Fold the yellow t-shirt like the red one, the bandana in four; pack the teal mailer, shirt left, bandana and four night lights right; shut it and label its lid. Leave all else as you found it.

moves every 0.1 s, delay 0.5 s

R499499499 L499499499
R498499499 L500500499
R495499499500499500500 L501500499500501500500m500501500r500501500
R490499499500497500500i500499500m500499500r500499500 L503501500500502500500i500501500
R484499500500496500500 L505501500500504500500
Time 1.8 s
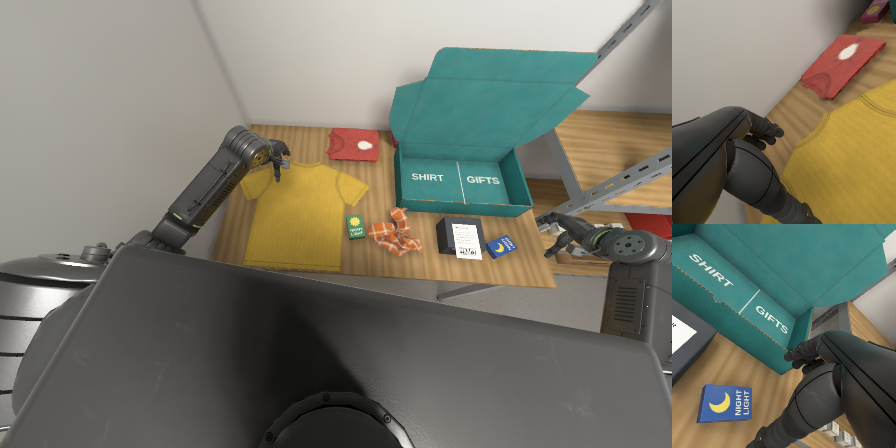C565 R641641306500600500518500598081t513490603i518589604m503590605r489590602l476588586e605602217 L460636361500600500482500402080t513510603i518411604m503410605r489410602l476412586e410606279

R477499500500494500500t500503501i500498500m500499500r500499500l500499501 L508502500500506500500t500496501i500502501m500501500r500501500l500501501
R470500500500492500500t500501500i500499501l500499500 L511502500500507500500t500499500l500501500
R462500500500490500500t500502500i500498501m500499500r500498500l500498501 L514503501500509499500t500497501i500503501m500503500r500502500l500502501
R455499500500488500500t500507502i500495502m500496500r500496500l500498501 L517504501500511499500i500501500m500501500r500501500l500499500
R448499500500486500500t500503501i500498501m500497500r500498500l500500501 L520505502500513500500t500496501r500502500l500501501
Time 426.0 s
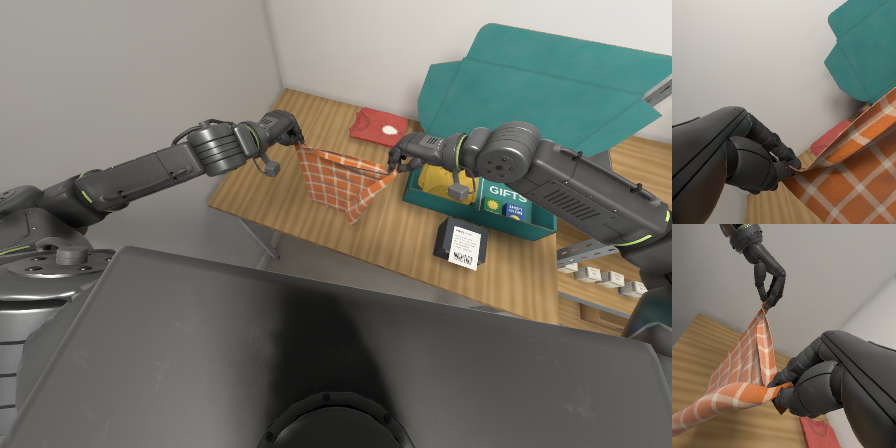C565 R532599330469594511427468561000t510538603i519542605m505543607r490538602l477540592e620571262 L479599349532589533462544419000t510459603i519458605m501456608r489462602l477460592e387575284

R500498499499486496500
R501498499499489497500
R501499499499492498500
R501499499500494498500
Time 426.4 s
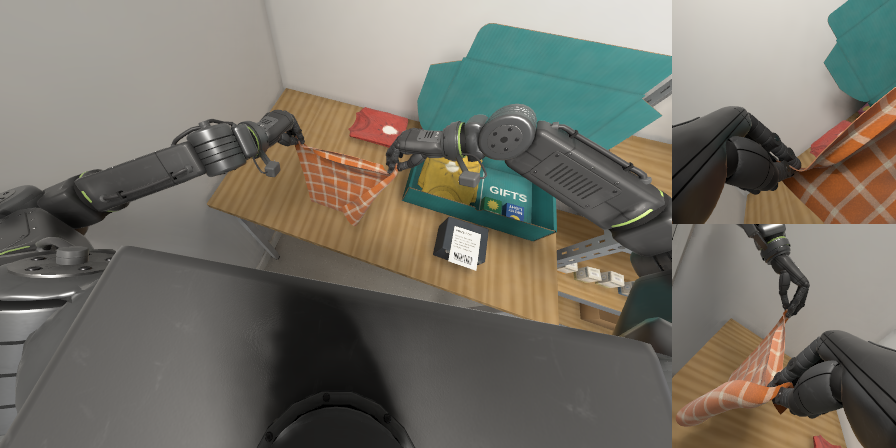C565 R532599330472596503414474543000t510539603i519542605m505543607r490538602l477540592e618570267 L479599349532589533462544419000t510459603i519458605m501456608r489462602l477460592e387575284

hold
hold
hold
hold
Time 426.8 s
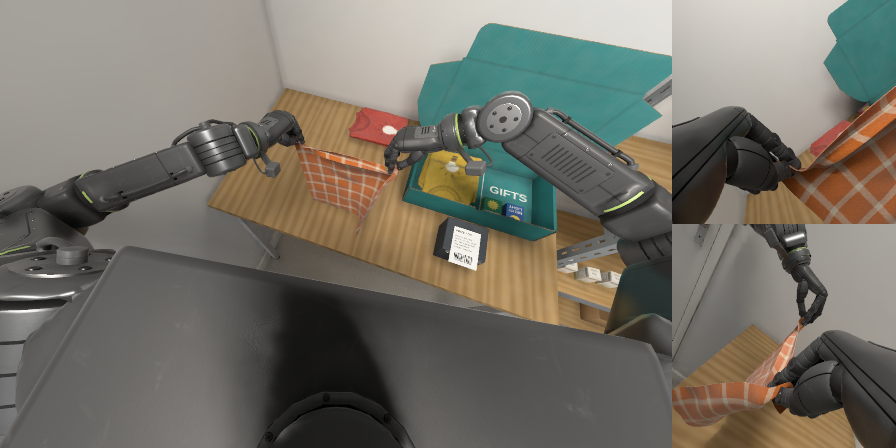C565 R532599330476597498407478529000t510539603i519542605m505543607r490538602l477540592e615570272 L479599349532589533462544419000t510459603i519458605m501456608r489462602l477460592e387575284

hold
hold
hold
hold
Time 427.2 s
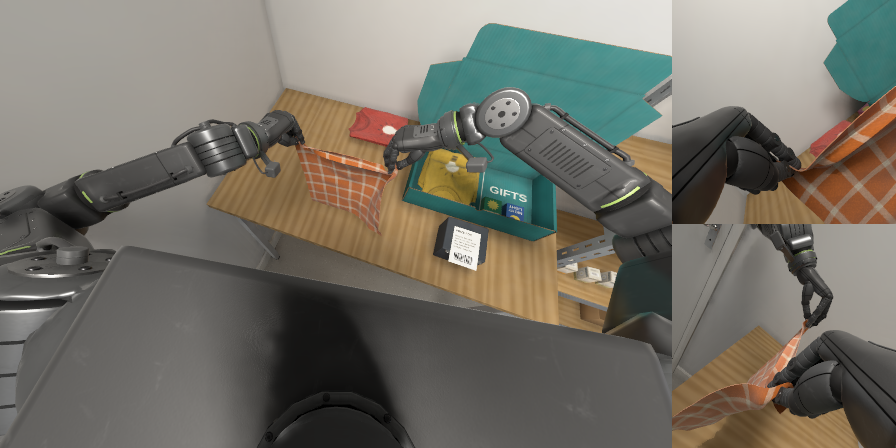C565 R532599330478597498406479526000t511539603i519542605m505543607r490538602l477540592e615570273 L479599349532589533462544419000t510459603i519458605m501456608r489462602l477460592e387575284

hold
hold
hold
hold
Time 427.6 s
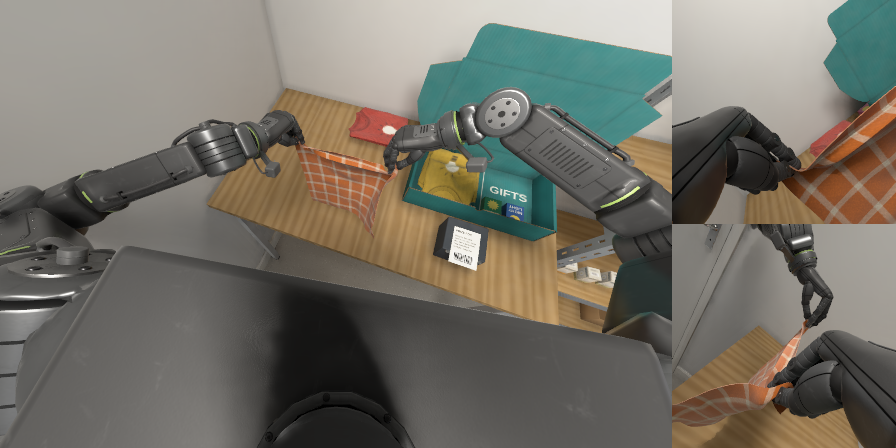C565 R532599330478597498406479526000t511539603i519542605m505543607r490538602l477540592e614570273 L479599349532589533462544419000t510459603i519458605m501456608r489462602l477460592e387575284

hold
hold
hold
hold
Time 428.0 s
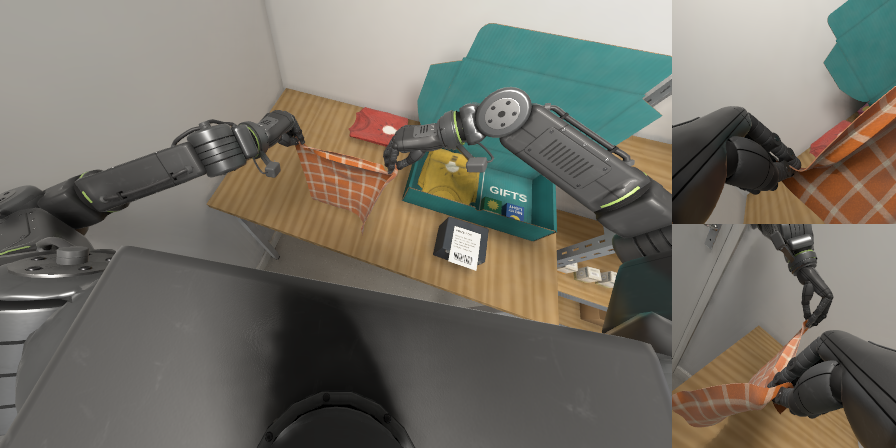C565 R532599330478597498406479526000t511539603i519542605m505543607r490538602l477540592e614570273 L479599349532589533462544419000t510459603i519458605m501456608r489462602l477460592e387575284

hold
hold
hold
hold
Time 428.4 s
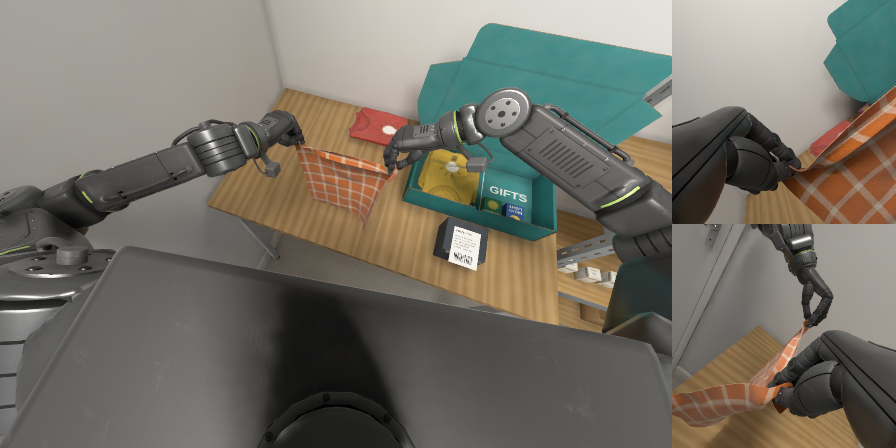C565 R532599330478597498406479526000t511539603i519542605m505543607r490538602l477540592e614570273 L479599349532589533462544419000t510459603i519458605m501456608r489462602l477460592e387575284

hold
hold
hold
hold
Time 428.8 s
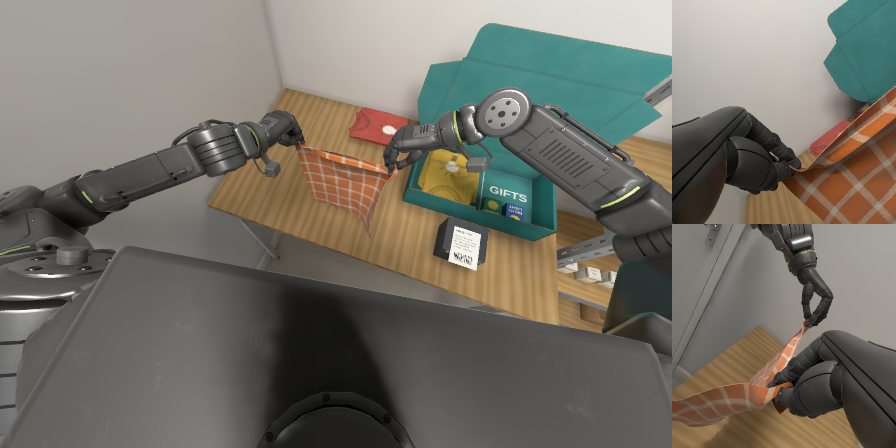C565 R532599330478597498406479526000t511539603i519542605m505543607r490538602l477540592e614570273 L479599349532589533462544419000t510459603i519458605m501456608r489462602l477460592e387575284

hold
hold
hold
hold
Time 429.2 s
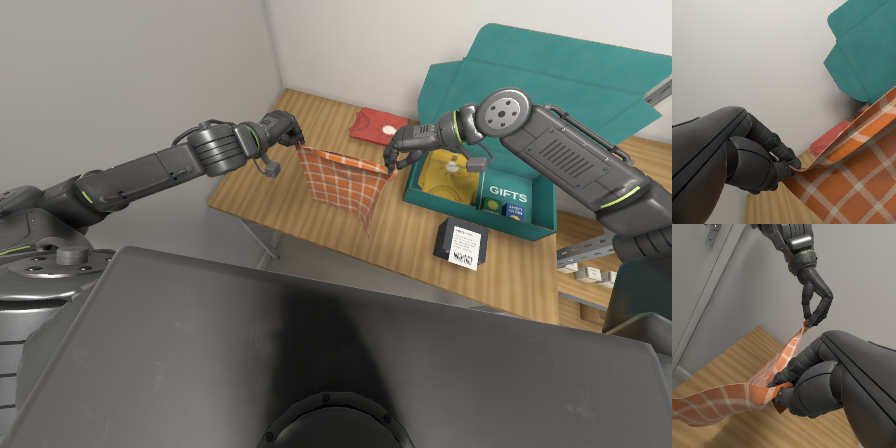C565 R532599330478597498406479526000t511539603i519542605m505543607r490538602l477540592e614570273 L479599349532589533462544419000t510459603i519458605m501456608r489462602l477460592e387575284

hold
hold
hold
hold
hold
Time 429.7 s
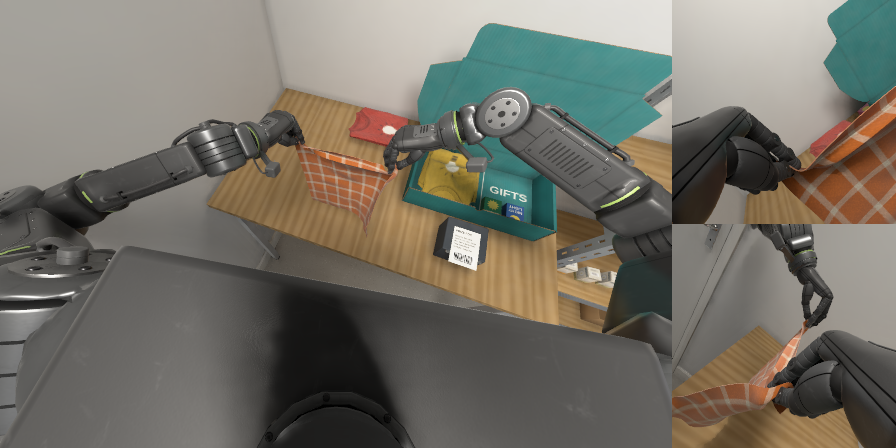C565 R532599330478597498406479526000t511539603i519542605m505543607r490538602l477540592e614570273 L479599349532589533462544419000t510459603i519458605m501456608r489462602l477460592e387575284

hold
hold
hold
hold
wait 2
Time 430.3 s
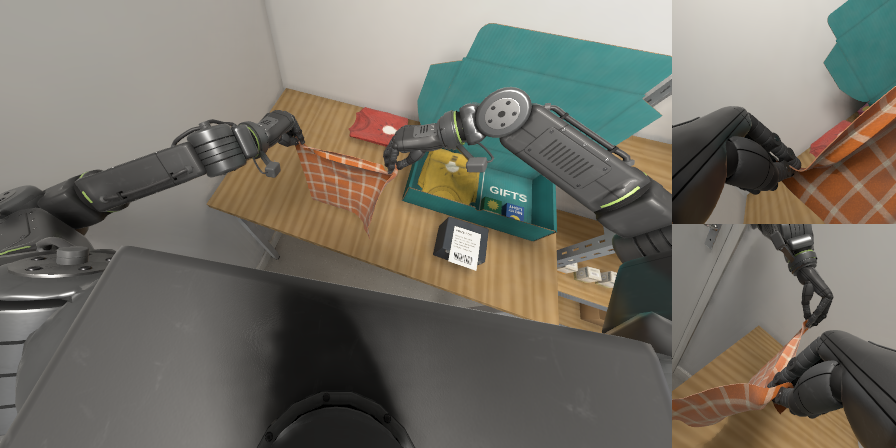C565 R532599330478597498406479526000t511539603i519542605m505543607r490538602l477540592e614570273 L479599349532589533462544419000t510459603i519458605m501456608r489462602l477460592e387575284

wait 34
R502500500500498500500 L499501501
R502502501500496499500 L500502502
R502505503499491499500 L500506504
R501507505499487498500 L501509505
R501510508499483498500 L502512507500499501500
R501512510500481497500e481501523 L502513509
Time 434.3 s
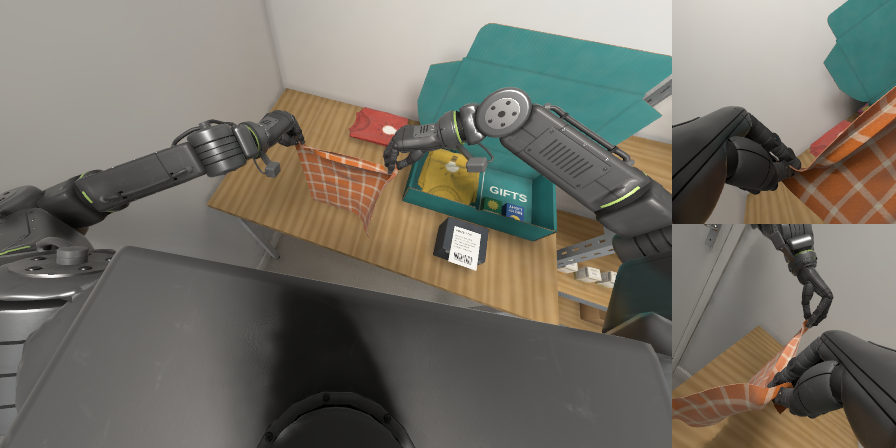C565 R532599330478597498406479526000t511539603i519542606m505543607r490538602l477540592e614570273 L479599349532589533462544419000t510459603i519458605m501456608r489462602l477460592e387575284

R501512511500482497500e481499522 L503513510e507507506
R500512512500486498500e483497520 L503513511
R500511512500491499500e486497516 L503512511501500501500
R501511512e490496512 L502512512
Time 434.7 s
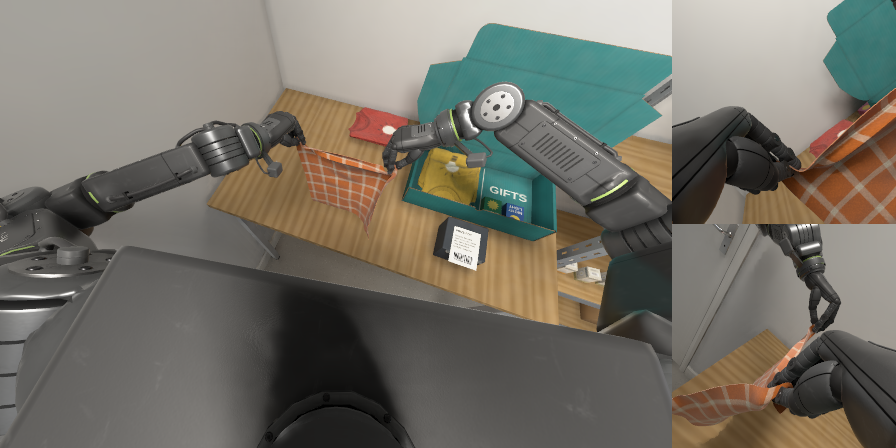C565 R532601331479598494403480516000t511539603i519542605m505543607r490538602l477540592e612571276 L479601350532589533461544419000t510459603i519458605m501456608r489462602l477460592e388577284

R502510512 L501512512
R502510512 L501511513
R501510513 L500511513
R501510513 L500511514
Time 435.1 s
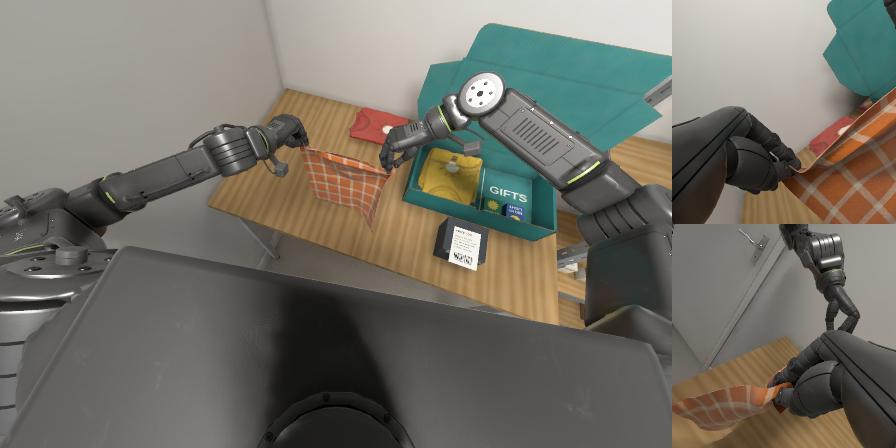C565 R532606335483598490402483498000t511539603i519542605m505543607r490538602l477540592e607571282 L481606354531589533462544418000t510459603i519458605m501456608r489462602l477460592e390580286

R501510514 L499510515
R501509514 L499510515
R501508514 L499508514
R501506512 L498507513
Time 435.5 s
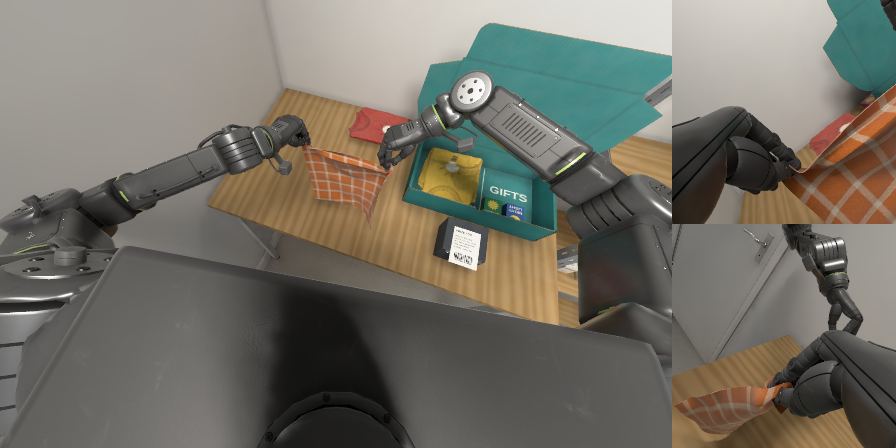C565 R532609339483598490402483495000t511539603i519542605m505543607r490538602l477540592e603571286 L481610358531589534462544419000t510459603i519458605m501456608r489462602l477460592e392582287

R501504509e492497507 L498505510
R501502506e495495506 L499503507
R502501503e497495504
hold
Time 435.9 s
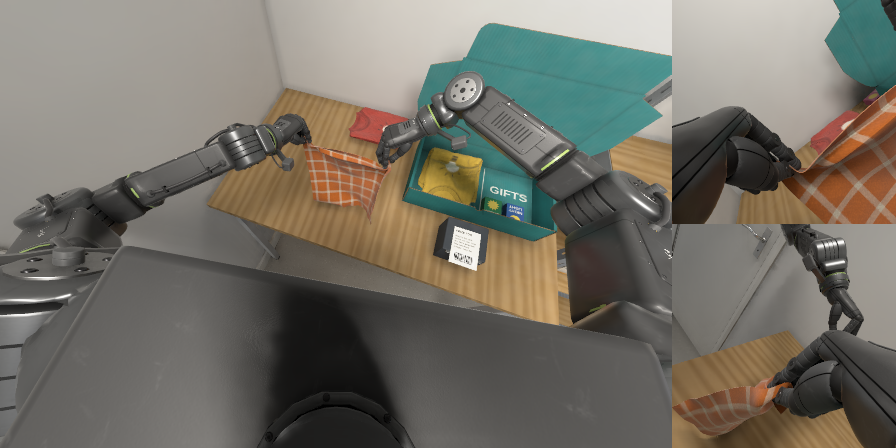C565 R532613344483598490402483495000t511539603i519542605m505543607r490538602l477540592e600572288 L481613363531589534462544419000t510459603i519458605m501456608r489462602l477460592e395584288

hold
hold
hold
hold
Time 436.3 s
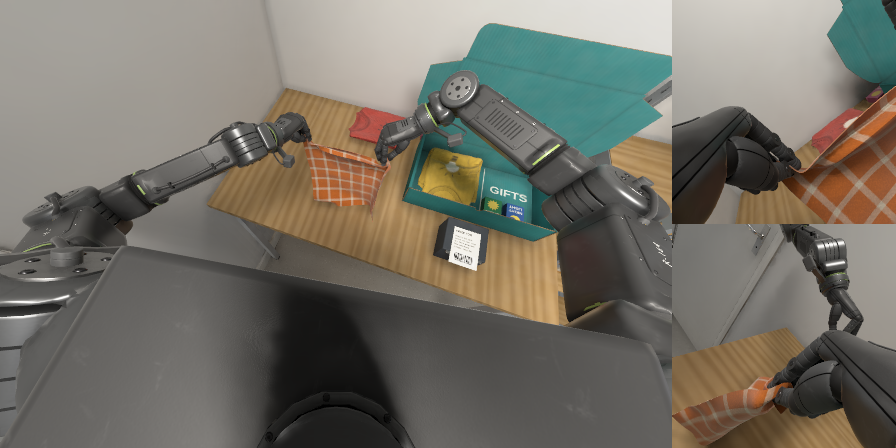C565 R532615348483598490402483495000t511539603i519542605m505543607r490538602l477540592e597572290 L481615367531589534462544419000t510459603i519458605m501456608r489462602l477460592e396584290

hold
hold
hold
hold
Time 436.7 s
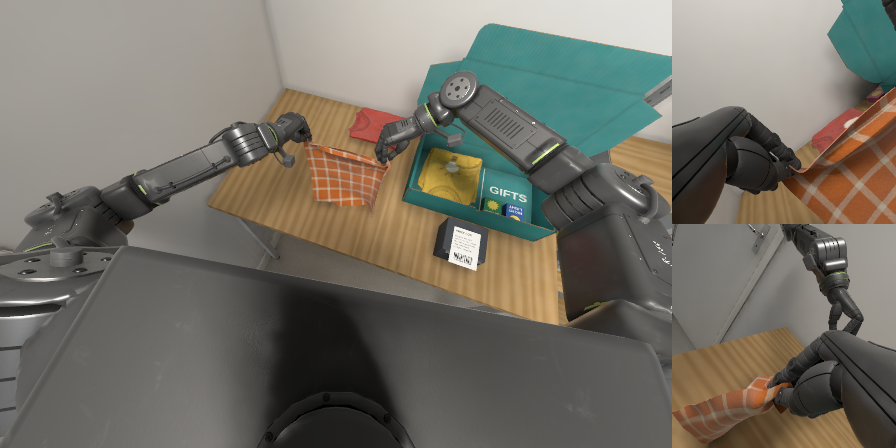C565 R532615348483598490402483495000t511539603i519542605m505543607r490538602l477540592e596572291 L481615367531589534462544419000t510459603i519458605m501456608r489462602l477460592e396585290

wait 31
R501499500 L498500501
R500500501 L498501502
R498501504500501500500 L496502505
R497502507500502501500 L495503508499500501500
R496503509 L494503510
R496503510501502501500 L494504511
R496504511501502501500 L494504511499500500500
R495504511501503501500 L494504511
R495504511 L493504511499500501500
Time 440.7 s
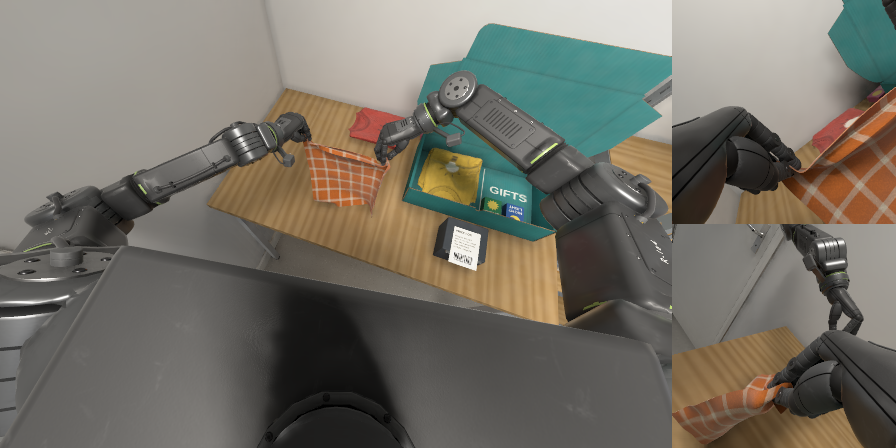C565 R532616349483598490402483496000t511539603i519542605m505543607r490538602l477540592e596572291 L480616368531589534462544419000t510459603i519458605m501456608r489462602l477460592e396585290

R495504510500503501500 L493504511
R495503511 L493504512499500501500
R495503511501502501500 L494504512
R495503511501502501500 L494504511
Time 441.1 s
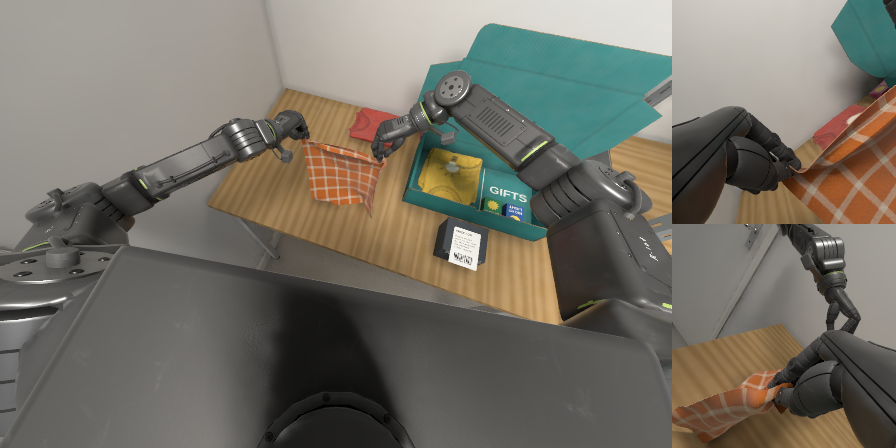C565 R530617352482598491402482498000t511539603i519542605m505543607r490538602l477540592e593572293 L479617371530590533462543418000t510459603i519458605m501456608r489462602l477460592e397584291

R496503509501503501500 L494503510
R497503507 L495502508
R498501505 L497501505499500501500
hold
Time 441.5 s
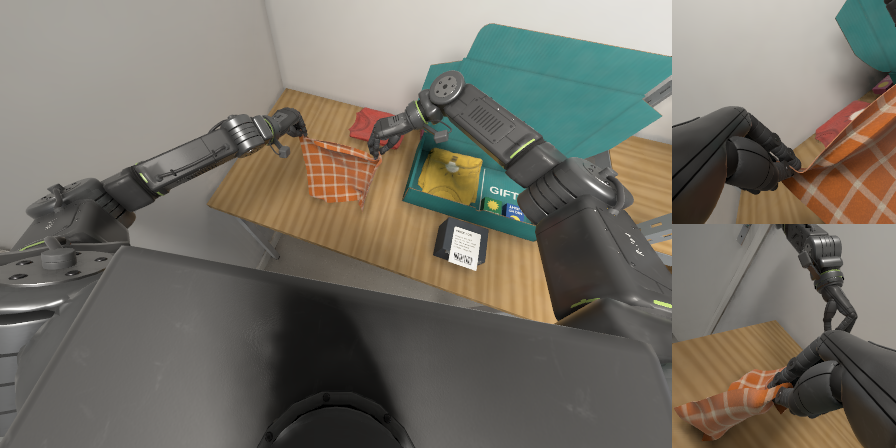C565 R528619356481598491402481501000t511539603i519542605m505543607r490538602l477540592e589573295 L477619375530590531461542418000t510459603i519458605m501456608r489462602l477460592e397583293

L499500501
hold
hold
hold
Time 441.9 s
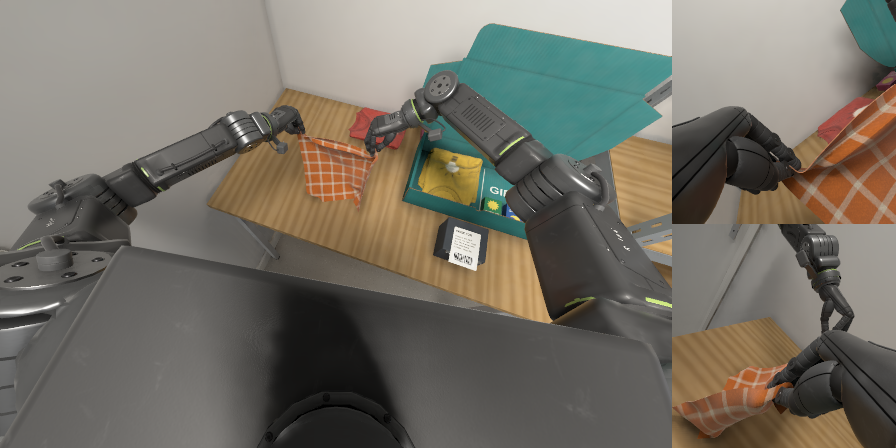C565 R526620360479598492402480503000t511539603i519542605m505543607r490538602l477540592e585574297 L475620379530590531461541417000t510459603i519458605m501456608r489462602l477460592e398582294

hold
hold
hold
hold
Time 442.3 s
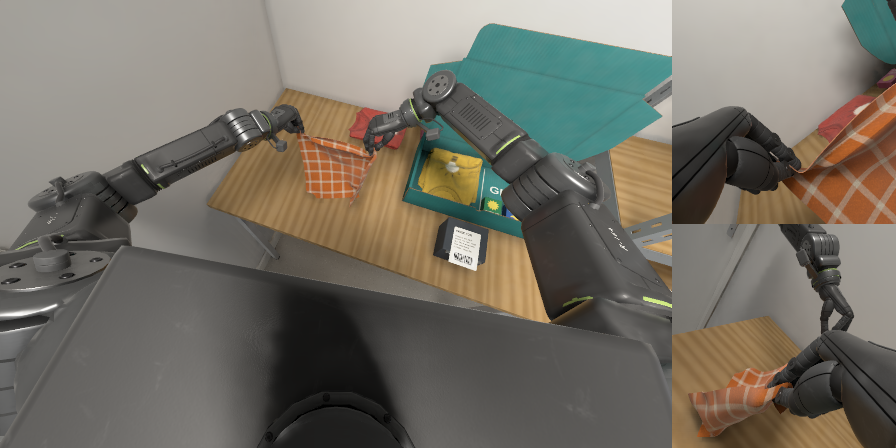C565 R526620361479598492402480504000t511539603i519542605m505543607r490538602l477540592e584574297 L474621380529591530461540417000t510459603i519458605m501456608r489462602l477460592e398582295

hold
hold
hold
hold
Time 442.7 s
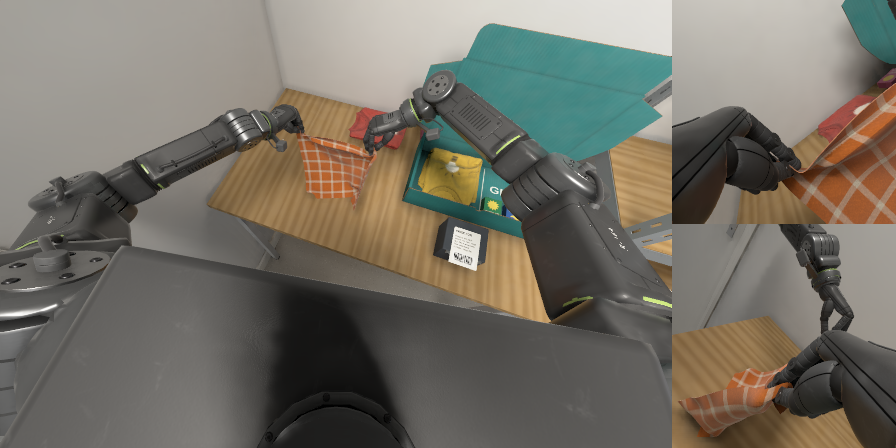C565 R526620361479598492402480504000t511539603i519542605m505543607r490538602l477540592e584574297 L474621380529591530461540417000t510459603i519458605m501456608r489462602l477460592e399582295

hold
hold
hold
hold
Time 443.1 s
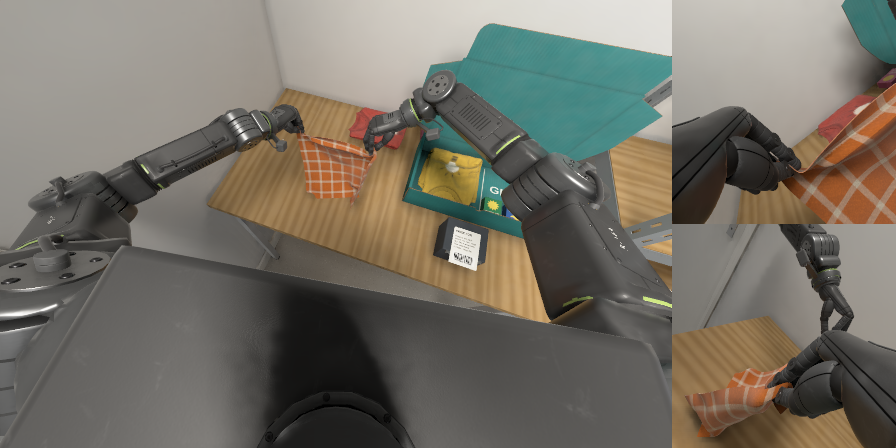C565 R526620361479598492402480504000t511539603i519542605m505543607r490538602l477540592e584574297 L474621380529591530461540417000t510459603i519458605m501456608r489462602l477460592e398582295

hold
hold
hold
hold
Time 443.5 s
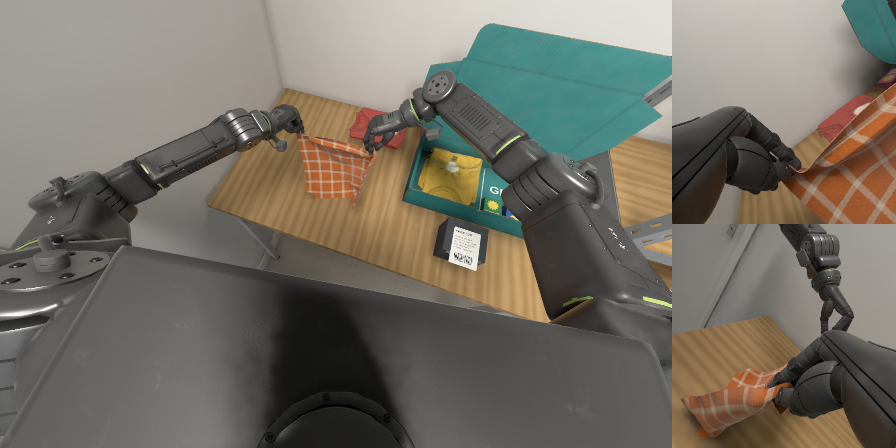C565 R526620361479598492402480504000t511539603i519542605m505543607r490538602l477540592e584574297 L474621380529591530461540417000t510459603i519458605m501456608r489462602l477460592e399582295

hold
hold
hold
hold
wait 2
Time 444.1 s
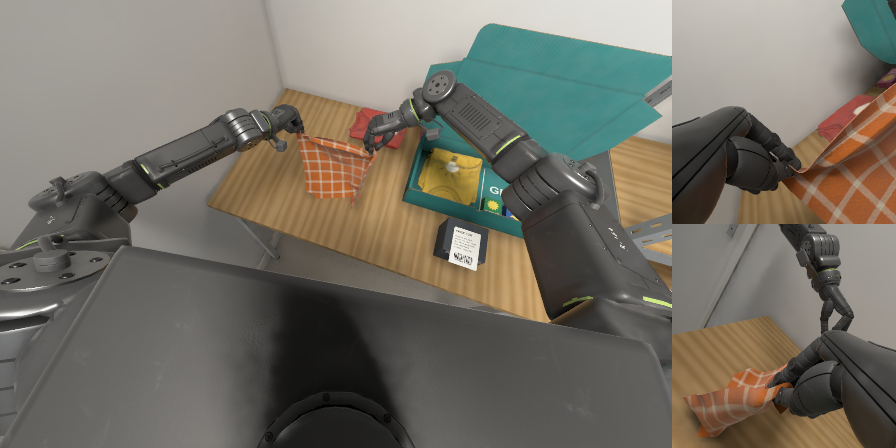C565 R526620361479598492402480504000t511539603i519542605m505543607r490538602l477540592e584574297 L474621380529591530461540417000t510459603i519458605m501456608r489462602l477460592e399582295

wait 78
R501499499500501500500 L501497498501501500500
R501500498499501500500 L502495498
R501501497498502500500 L502491497502500502500
R500502496497503501500 L503487496503500503500
R499502496495505501500 L504483494504500504500
R498503495494506501500 L506479493505500504500
R498503495493507501500 L507475492506500505500
R497504494492507501500 L507473491507500506500
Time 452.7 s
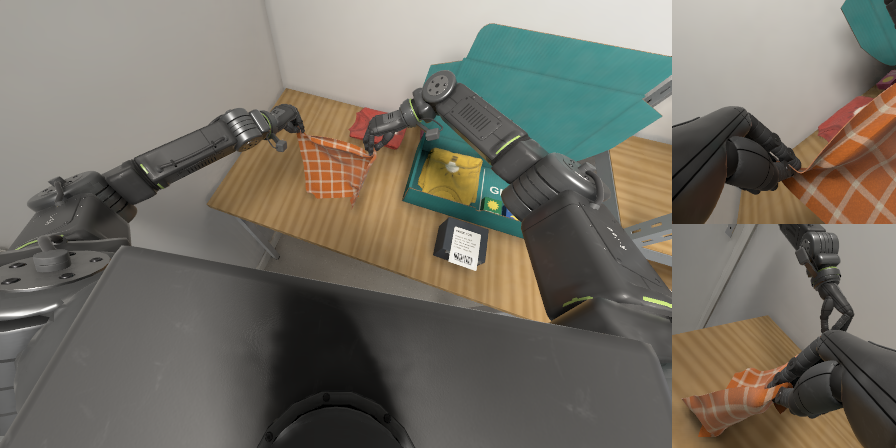C565 R526621361479598492402480505000t511539603i519542605m505543607r490538602l477540592e584574297 L475620379530591530461541418000t510459603i519458605m501456608r489462602l477460592e398582295

R497504495492507501500 L508473491507500506500
R496504494492507501500 L509473491507500506500
R495503495492508501500 L510473491506500506500
R495503495492508501500 L510473490506500506500
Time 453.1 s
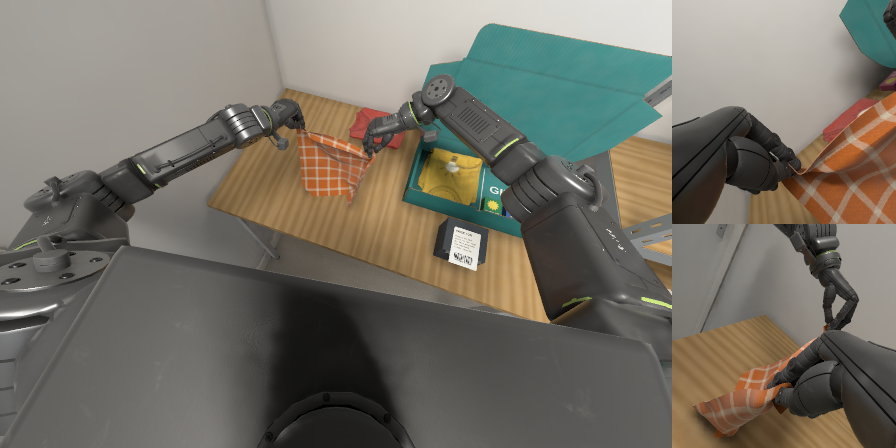C565 R525622360478597487403479511000t511539603i519542605m505543607r490538602l477540592e584575297 L476614378526590535459543419000t510458602i519458605m501456608r489462602l477460592e398581295

R494503495492508501500 L510474490507500506500e503494508
R494502495492507501500e499500500 L510475490507500506500
R493502495492507501500 L511475490507500506500
R493501496492507501500 L512475490506500506500
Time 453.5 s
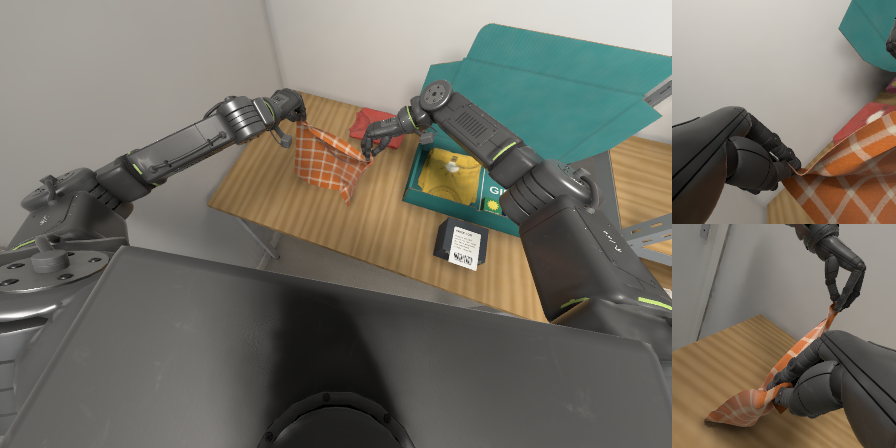C565 R524623358476595480404480521000t511539603i519541605m505543607r490538602l477540592e584576296 L478605376519589542456546423000t510458602i519458605m501456608r489462602l477460592e398580295

R492501496492508501500 L512476489506500506500
R492501496492508501500 L513476489507500506500
R492501496492508501500 L513477489507500506500
R492501496492507501500 L513477489507500506500
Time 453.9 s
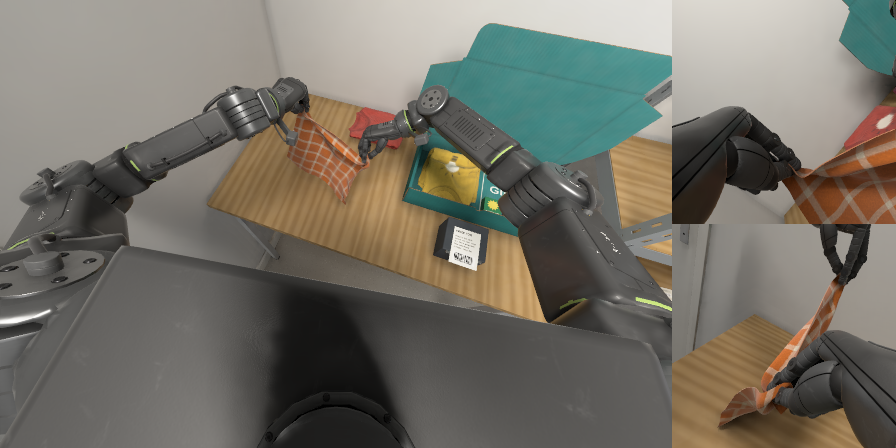C565 R521624357473592473407481531000t511539603i519541605m505543607r490538602l477540592e584577296 L481597373513586548453548426000t510458602i519458605m501456608r489462602l477460592e398578297

R491500496492507501500 L514477489506501505500
R490500496492507501500 L514478489506500506500
R490499497493507501500 L514478489506500505500
R490499497493507501500 L513480489506500506500
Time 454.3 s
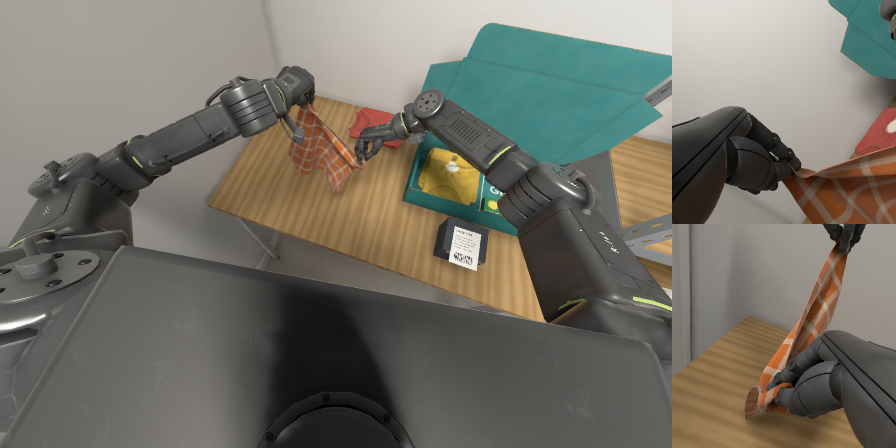C565 R519624356469589467410484541000t511539603i519541605m505543607r490538602l477540592e584577296 L485589370507583555449550430000t510458602i519458605m501456608r489462602l477460592e401577300

R491499498494506501500 L512483490506500505500
R493499497495505501500 L510486491505500504500
R495499498497504500500 L508490493
R497500498498503500500t505520490 L505492495502500502500
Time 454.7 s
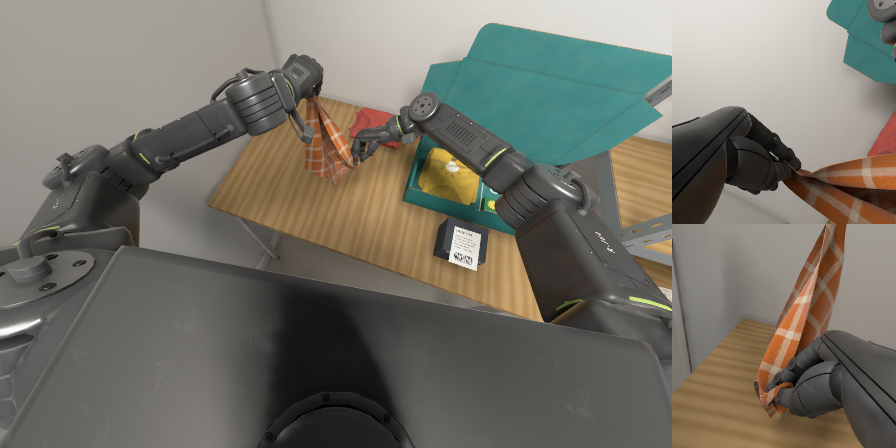C565 R515625355465586462414487550000t511539603i519541605m505543607r490538602l477540592e583578296 L489581367502580561446552434000t510458602i519458605m501456608r489462602l477460592e404577304

Rt504510495i498493497m498497497r499506501l498505501
Rt502491501i500509501m499510500r499516501l498514501 L501496498
R500500498t502479501i500518500m499519499r500522500l499524500
Rt503476501i500521500m500516499r500515499l501518499
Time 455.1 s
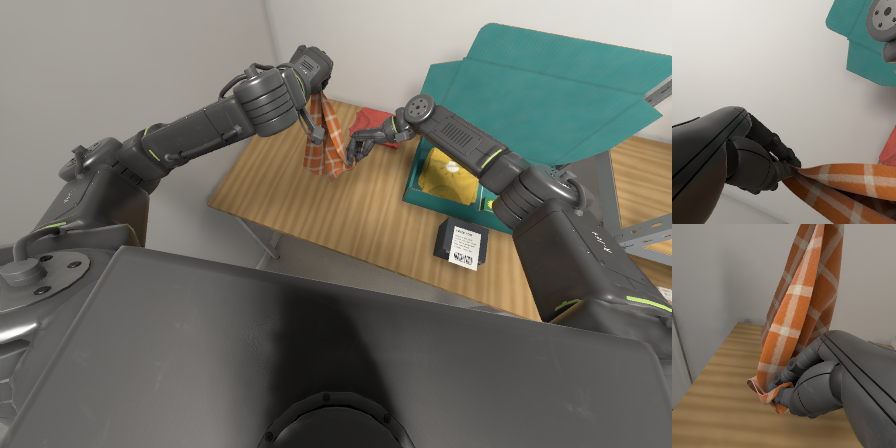C565 R512624354462582458418490556000t511539603i519541605m505543607r490538602l477540592e582578296 L493576365498576565443553437000t510458602i519458605m501456608r489462602l477460592e408577308

Rt502482500i498517499m500511499r501507499
Rt500493500i499507499r500505500l501505499
Ri499501500l501503500
Rr500503500
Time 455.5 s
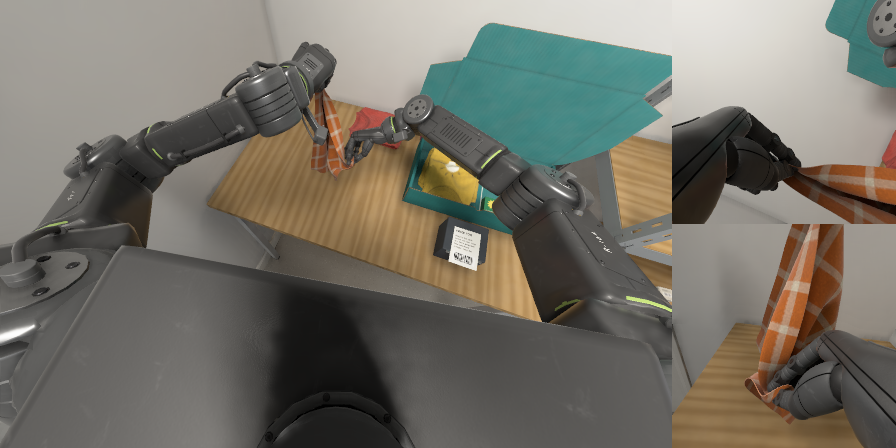C565 R511624354461582458419491558000t510535603i519546606m504549606r489549603l475549593e582578296 L493575364497575566442553437000t510458602i519458605m501456608r489462602l477460592e410576309

R501499498500500501500t500501500
R503499498499501501500r500501500
R505499498498503502500
R508499498498504504500t500499500i500501500r500501500
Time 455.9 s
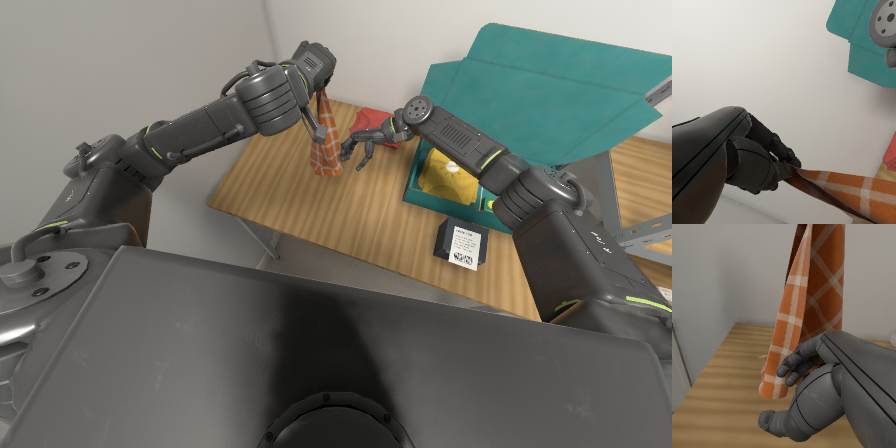C565 R511625354461582458419491558037t513514604i518564605m504563605r489561602l476564592e582578296 L493574364497575566442553438000t510458602i519458605m501456608r489462602l477460592e410576309

R511499497497506505500
R513499496497508507500m500501500r500501500l500501500
R516499496495510508500
R518500495495511510500t500499500i500501500m500501500r500501500l500501500e517508485
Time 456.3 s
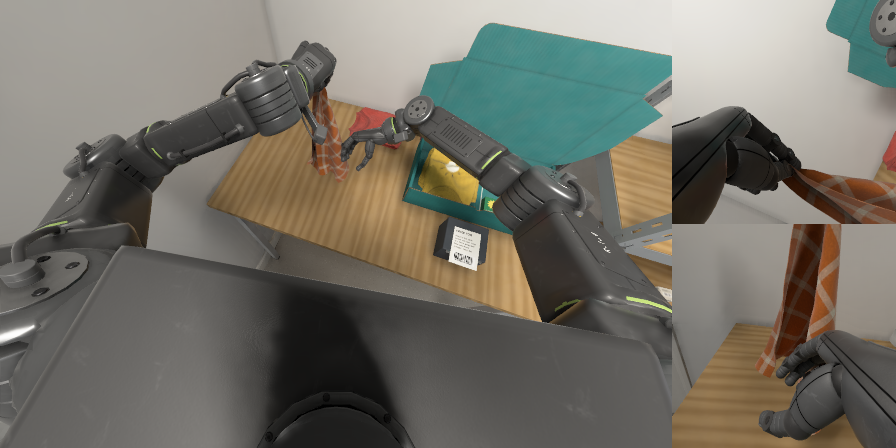C565 R512624354460581458419491558036t513515604i517563605m504563605r489564602l477566592e582579296 L493574364497575566442553438000t510458602i519458605m501456608r489462602l477460592e410576309

R518500495494512511500m500501500e517509483
R518501494494513511500t500499500r500501500l500501500
R516500495493514511500
R514501495493514512500
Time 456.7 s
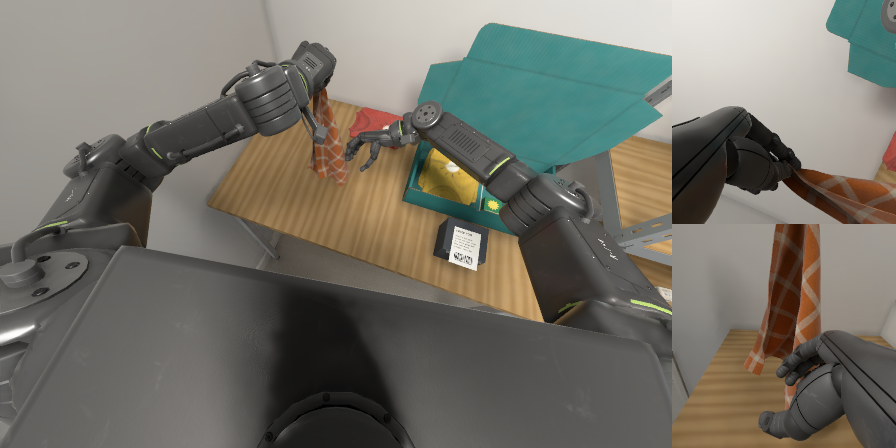C565 R515624354452577458424488564037t512515604i517564605m504564605r489564602l477566592e586580293 L493574364497575566442553438000t510458602i519458605m501456608r489462602l477460592e410576309

R512501494493514512500
R511502494493514513500
R511503494493515512500
R510504494493515513500
